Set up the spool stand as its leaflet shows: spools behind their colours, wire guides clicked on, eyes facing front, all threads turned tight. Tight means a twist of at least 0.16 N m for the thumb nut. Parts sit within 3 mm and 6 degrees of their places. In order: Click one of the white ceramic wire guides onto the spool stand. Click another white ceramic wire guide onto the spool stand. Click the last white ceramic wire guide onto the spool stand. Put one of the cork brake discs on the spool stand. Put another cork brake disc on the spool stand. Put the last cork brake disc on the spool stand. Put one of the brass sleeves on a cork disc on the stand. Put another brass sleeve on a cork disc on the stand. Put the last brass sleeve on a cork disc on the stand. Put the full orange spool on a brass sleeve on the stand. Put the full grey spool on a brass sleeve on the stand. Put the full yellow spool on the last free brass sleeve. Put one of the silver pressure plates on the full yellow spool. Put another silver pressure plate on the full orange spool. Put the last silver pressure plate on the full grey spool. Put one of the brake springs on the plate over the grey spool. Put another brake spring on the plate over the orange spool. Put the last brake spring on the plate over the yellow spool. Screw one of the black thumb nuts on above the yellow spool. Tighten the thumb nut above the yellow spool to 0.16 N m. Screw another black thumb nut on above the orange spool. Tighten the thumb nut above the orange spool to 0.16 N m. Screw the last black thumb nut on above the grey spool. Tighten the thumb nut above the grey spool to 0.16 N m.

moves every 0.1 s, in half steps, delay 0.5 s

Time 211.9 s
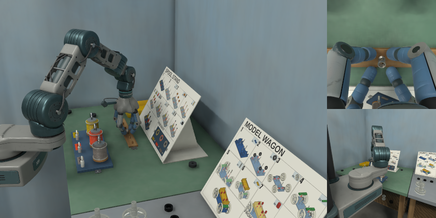C522 R457673618500600500546500589031t500475657i525500658m500525657r475500658e426565569

Rt500503498i496500498m500496498r504500498
Rt500506497i492500496m500492496r508500496
Rt500508496i487500493m500488494r513500493
R500494500t500509496i486500493m500487494r514500493
R498468499
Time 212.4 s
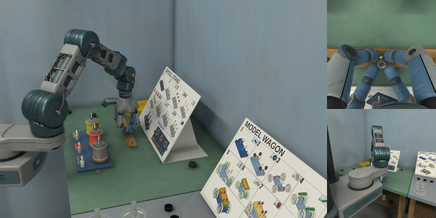C522 R457673618500600500546500589018t500482658i517500658m500519658r483500658e426565569

R487438499
R456418496
R424412491
R401414489
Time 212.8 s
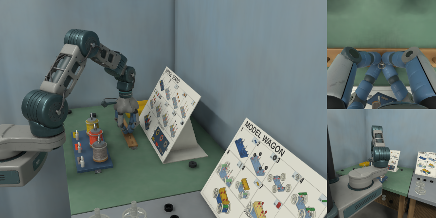C522 R457673618500600500546500589010t500486657i514500657m500515657r486500657e426565569

R392420486500502500500
R388430487
R392446486500500502500
R418478491
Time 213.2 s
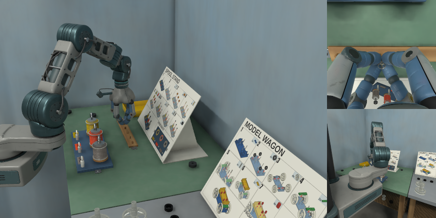C522 R451660617501600501546499589009t500486657i514500657m500514657r486500657e422559564

R449506494
R477514497
hold
hold
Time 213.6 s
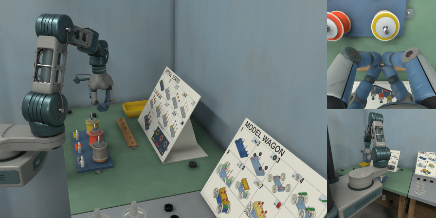C522 R429644615501600502547498588009t500486657i514500657m500514657r486500657e409549553

hold
Rt500507497i488500494m500489495r512500494
R500504500t500505497i490500495m500491495r510500495
R498508500t500505498i491500496m500492496r509500496
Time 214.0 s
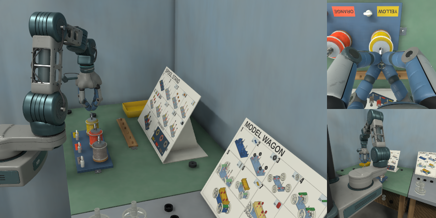C522 R419643613501600502547498588009t500486657i514500657m500514657r486500657e404547549

R498512500t500504498i492500496m500493496r508500496
R500512500m500494497
R500512500i493500497r507500497
R500512500t500503499m500495498
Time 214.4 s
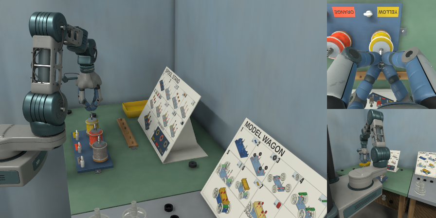C522 R419644613500600501547499588009t500486657i514500657m500514657r486500657e404547549

R500512498
R500510498i494500497r506500497
R500510500
R500512500
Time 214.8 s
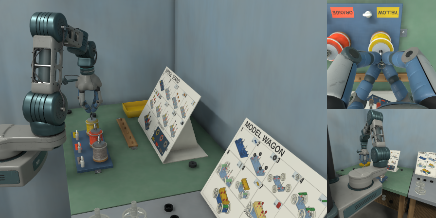C522 R419646613500600501547499588010t500486657i514500657m500515657r486500657e405547550

R500512500
R500510500
R500512500i494499497m500495498r506499497
R500512500i494499497r506499497
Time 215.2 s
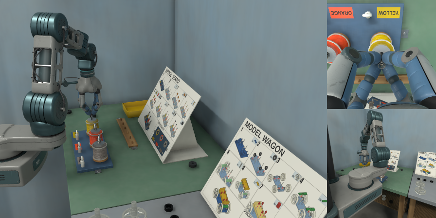C522 R419648613500600501547499588011t500485657i514500657m500515657r486500657e405548551

R500512500
R500510498
R500510500
R500506500
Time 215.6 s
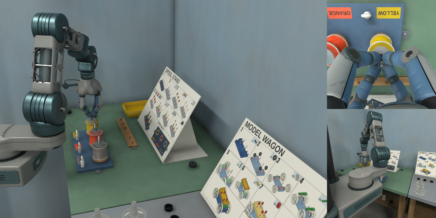C522 R419651613500600501547499588011t500485657i514500657m500515657r486500657e405548552

hold
hold
R502498500
R502496501
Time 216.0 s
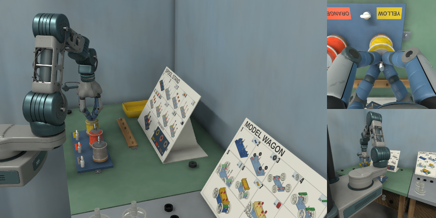C522 R419653613500600501547499588011t500485657i514500657m500515657r486500657e405549553

R502500501
R500504500
hold
hold
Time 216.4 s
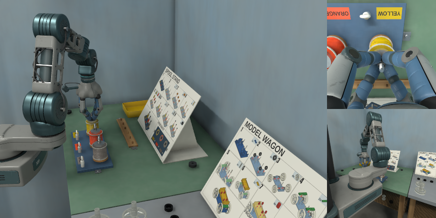C522 R419654613500600501547499588011t500486657i514500657m500515657r486500657e406549554

R500498498500498500500
R500496500500496498500
R500498500
R498502500
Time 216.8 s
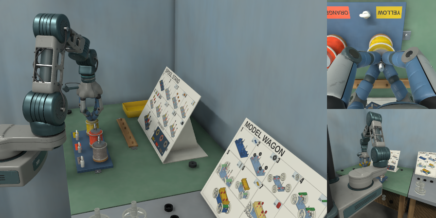C522 R419654614500600502547498588011t500486657i514500657m500515657r486500657e406549554

hold
R500502500
hold
hold
R500498500500502502500
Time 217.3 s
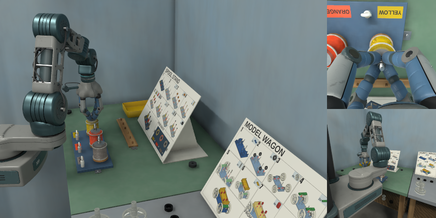C522 R419654613501600501545498589011t500486657i514500657m500515657r486500657e405549554

R500496500
R502498500502502501500
R502502500
hold
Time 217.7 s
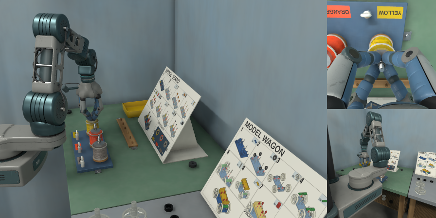C522 R419654613501600501545498589011t500486657i514500657m500515657r486500657e405549554

R500502500
hold
hold
R500498500498498499500
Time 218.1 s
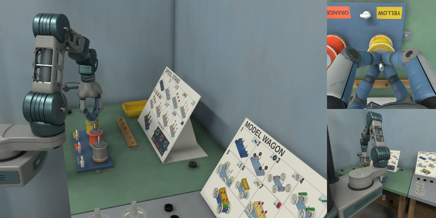C522 R419654614500600502546498589011t500486657i514500657m500515657r486500657e406549553

R498496500498496499500
R498500500
R500504500
hold
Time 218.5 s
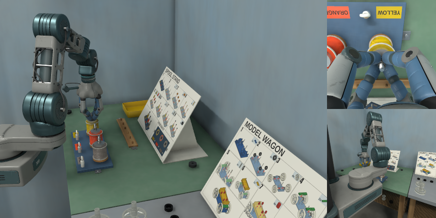C522 R419654613500600502546498589011t500486657i514500657m500515657r486500657e406549553

hold
R500498500500502500500
R500496498502504500500
R500498500
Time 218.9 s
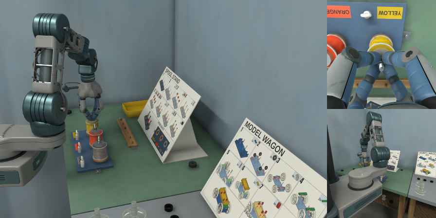C522 R419654614501600501545498589011t500486657i514500657m500515657r486500657e405549554

R500502500
R500504500
hold
hold
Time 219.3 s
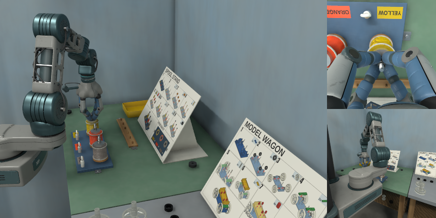C522 R419654614501600501545498589011t500486657i514500657m500515657r486500657e406549554

R500498500498498500500
R500496500499496502500
R500500500
R502504500
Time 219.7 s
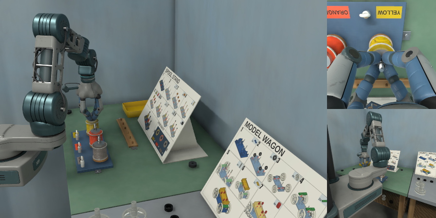C522 R419654613501600502546498589011t500486657i514500657m500515657r486500657e405549553

hold
hold
hold
Rt500502499i497499499m500498499r503499499
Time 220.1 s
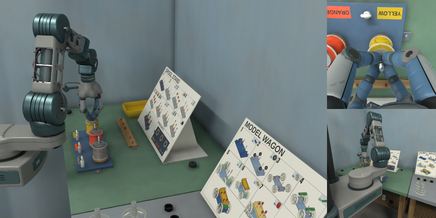C522 R419654613500600502545499589011t500486657i514500657m500515657r486500657e406549554

Rt500499500i499500500m500499500r499500500
Rt500498500i502500500m500502500r498500500
Rt500496500i504500500m500504500r496500500
Rt500490500i511500500m500511500r489500500
Rt500489500i511500500m500511500r489500500
hold
Rt500497500
Rm500501500
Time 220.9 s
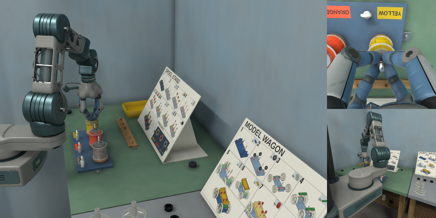C522 R419654613500600502545499589013t500484657i515500658m500516658r485500658e406549554

hold
hold
hold
R500498500
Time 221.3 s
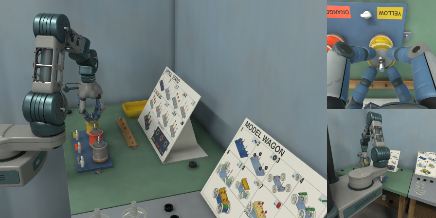C522 R419654613500600502545499589034t500473657i526500658m500526657r474500657e406549554

R500494500
R500488500
R500484500
R500486500
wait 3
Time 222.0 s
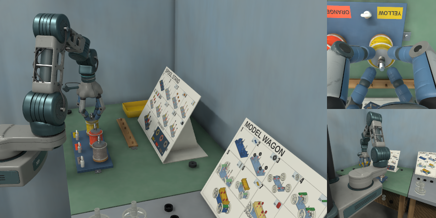C522 R419653613500600502545499589036t500473657i527500658m500528657r473500657e406549554

R500470500t500495500i505500500m500505500r495500500
R499442502500494500500
R496436519500472498500
R493448539500450498500r498500500
R489474558498432499500
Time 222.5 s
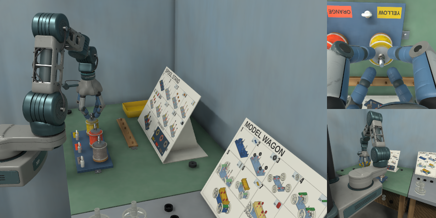C522 R419651613500600502545499589036t500473657i527500658m500528657r473500657e405548552

R487498567498424499500
R487512567500420500500e505524563
R489518564500420500500e503524557
R491520556500420498500e501524555
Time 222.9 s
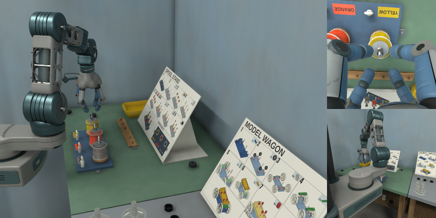C522 R419642615500600502537498593045t500468657i532500658m500532657r468500657e404547550

R489522556500420498500
R488524554502420500500
R490522554502420500500
R490522554502418500500
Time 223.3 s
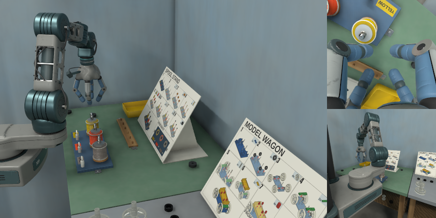C522 R416640628500600501485499599046t500468657i532500658m500532657r468500658e405550560

R489524556500420500500
R489526558500420498500
R488526560501420498500
R487530565502420500500
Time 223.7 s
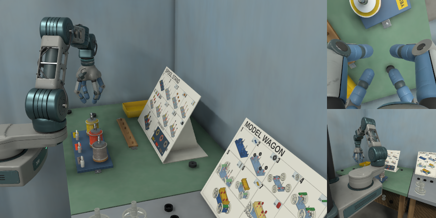C522 R414644640500600500432500573046t500468657i532500658m500532657r468500658e405555572

R487536567502424500500
R491544556502442500500
R493544539502464500500
R496526519502484500500
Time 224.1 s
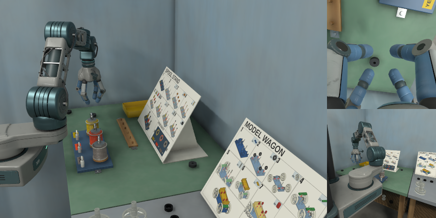C522 R412649652500600499403500523046t500468657i532500658m500532657r468500658e404561584

hold
R500500500
R501500498500500500500
hold
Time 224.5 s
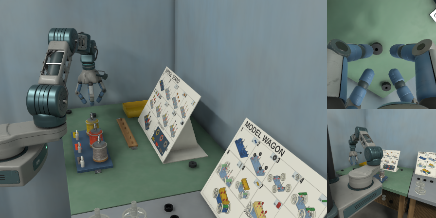C522 R409657665500600500404500470046t500468657i532500658m500532657r468500658e402569597

hold
R500518500
R500538500
R502554500
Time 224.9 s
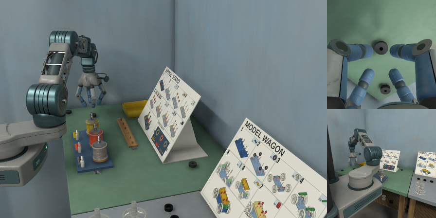C522 R409660668500600500407500463046t500468657i532500658m500532657r468500658e402572600

R502556500
R502550500
R500536500
R500518500
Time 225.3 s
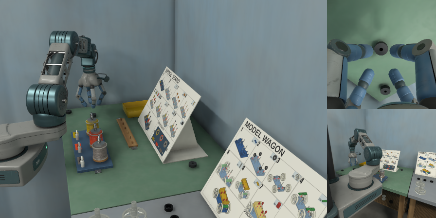C522 R409662668500600500407500463046t500468657i532500658m500532657r468500658e402572600

R500506498
hold
hold
Rt500506500i494500500m500494500r506500500
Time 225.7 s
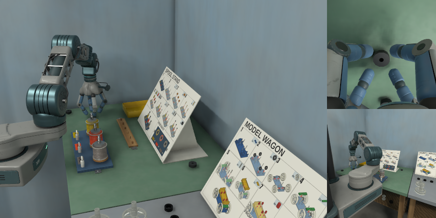C522 R409673668500600500407500463046t500468657i532500658m500532657r468500658e403577603

Rt500512500i488500500m500488500r512500500
Rt500511500i488500500m500488500r512500500
Rt500503499i494500498m500494498r506500498
Rt500506496i489500494m500489494r511500494
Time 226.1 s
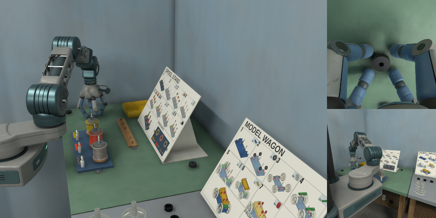C522 R409676668500600500407500463046t500468657i532500658m500532657r468500658e403578604

Rt500511494i483500491m500482491r517500491
R500494498r518500492
R500470492m500483492r517500492
R503444479
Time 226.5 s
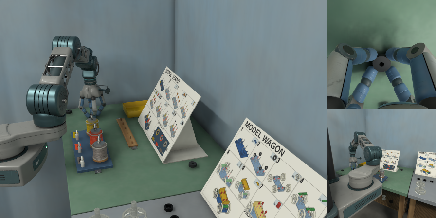C522 R409675668500600500407500463029t500477658i524500658m500524658r476500658e403578604

R510426446
R516422412e512438405
R520422393
R521424388
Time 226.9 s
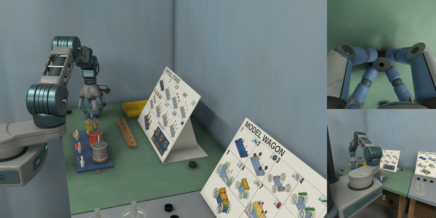C522 R409675667500600500407500463027t500478656i523500657m500523657r477500657e403577603

R519426389
R520430386
R521444382
R520462384
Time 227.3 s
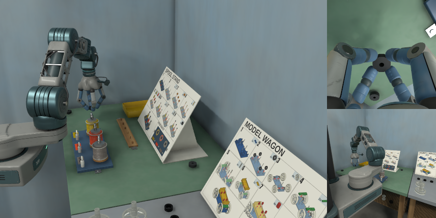C522 R412659654500600501407501463027t500478656i523500657m500523657r477500657e404567591

R516492410
R511514442
R506518474
hold
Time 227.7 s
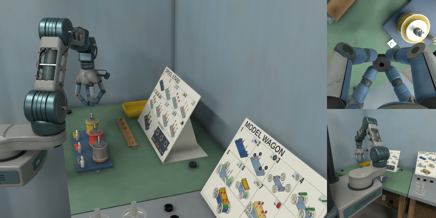C522 R416644630500600501407501463027t500478656i523500657m500523657r477500657e405554566

R500500498
hold
R500500500
R502506500
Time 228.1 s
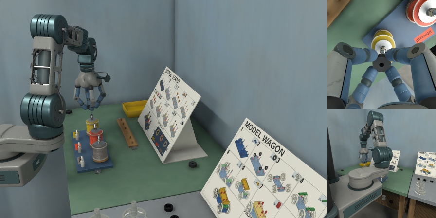C522 R419643614500600500407500463027t500478656i523500657m500523657r477500657e405549550

R502510500
R502512500
R500510500
R500510500
R500512500
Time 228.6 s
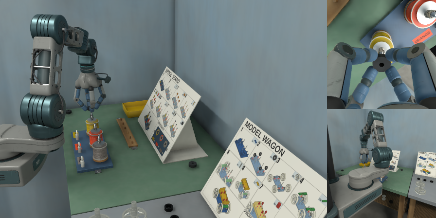C522 R419644614500600500407500463027t500478656i523500657m500523657r477500657e405549549

R500510500
hold
R500500500
hold
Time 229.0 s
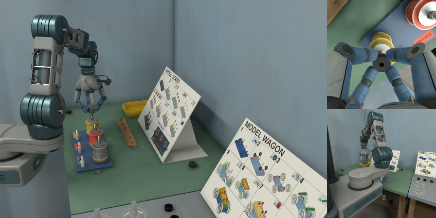C522 R419646614500600500407500463027t500478656i523500657m500523657r477500657e405549550

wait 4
R500500500500516500500t500511495i481500490m500480490r520500490
R500500500500538500500t500513494i479500489m500478488r522500488
R500500500500572500500i478500489m500477488
R500500498500602500500
R500500498500616500500
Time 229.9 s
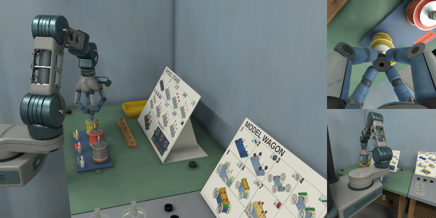C522 R419647614500600500407500463027t500478656i523500657m500523657r477500657e406550551

R500500498500618500500
R500500500500616500500
R500500500500618500500
R500500500500618500500
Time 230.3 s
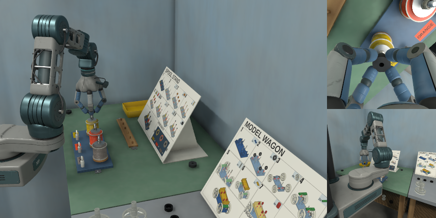C522 R419648614500600500400500491026t500478656i522500657m500523657r477500657e406550551

R500500500498618500500
R500500500500618500500
R500500500500618500500
R500500498500618500500
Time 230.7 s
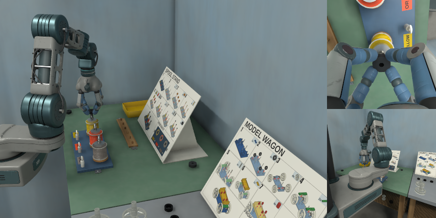C522 R419648613500600501427500569026t500478656i522500657m500523657r477500657e405549551

R500500500500618500500
R500500500500618500500e501504498
R500500500500618500500
R500500500500618500500
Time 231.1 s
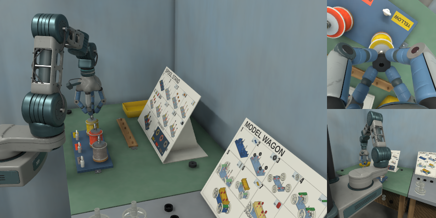C522 R419648613500600500505500600026t500478656i522500657m500523657r477500657e405549551

R500500500500618500500
R500500500500618500500
R500500500502618500500
R500500500502616500500
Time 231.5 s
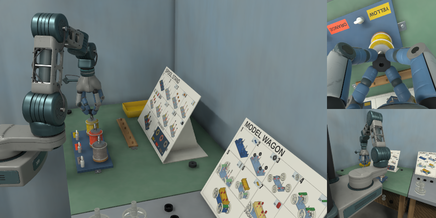C522 R419648614501600500579500561026t500478656i522500657m500523657r477500657e405549551

R500500500500616500500
R500500500500618500500
R500500500500612500500
R500500500500580500500
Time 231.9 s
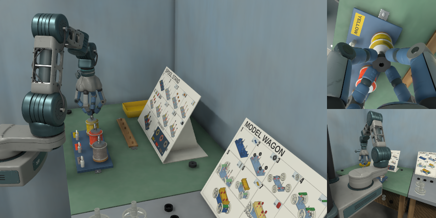C522 R419648614500600499598500479026t500478656i522500657m500523657r477500657e405549552

R500500500500544500500
R500500500500524500500
R500500500500520500500
R500500500500522500500
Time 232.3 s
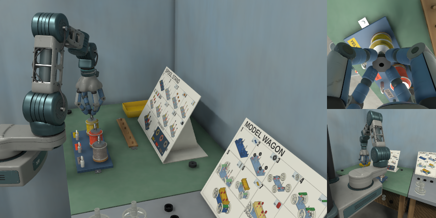C522 R419648614500600500548500412026t500478656i522500657m500523657r477500657e405548552

R500500500500522500500
R504498499500522500500e495494505
R502498500500522500500e480484513
R500500500500522500500i479499489r523499488e467482518
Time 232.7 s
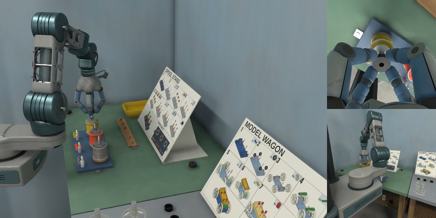C522 R419648614500600500508500400026t500478656i522500657m500523657r477500657e405548552

R500500500500520500500e459486520
R500500500500518498500e461492519
R498500500500512498500
hold
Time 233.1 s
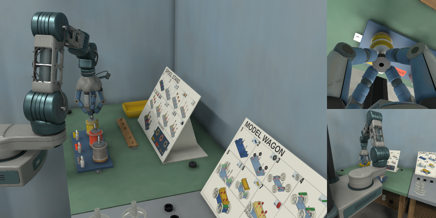C522 R419648614500600500493500400026t500478656i522500657m500523657r477500657e405547553

hold
Rt500509496i485499492m499484492r516499492
R500500500500496500500t500503499i495500498m500495498r505500498
R500500500500490500500t500499500i501500500m500501500r499500500
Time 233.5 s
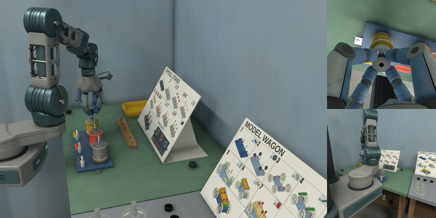C522 R419648614500600500478500403026t500478656i522500657m500523657r477500657e398544556

R500500500500476500500t500497500i503500500m500503500r497500500
R500500500500440500500t500496500i503500500m500503500r496500500
R500500500500406500500
R501500498500388500500i503500500m500502500
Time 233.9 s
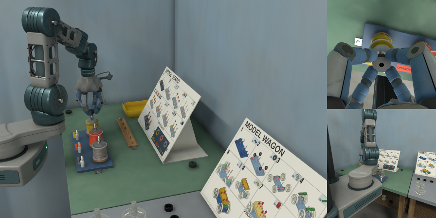C522 R419648614500600500476500403026t500478656i522500657m500523657r477500657e397544557

R500500498500384500500t500498500m500502500r498500500
R500500500500384502500i502500500m500502500
R500500500500384502500
R500500500500384500500i501500500
